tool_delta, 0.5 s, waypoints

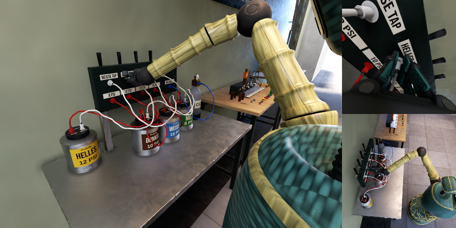R -242 194 984, -54 21 81, 43 -76 48, 14. Base. Camera 638, 0 39 92, 100 0 0

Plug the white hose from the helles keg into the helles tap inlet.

R503499518500501500493 B500500500
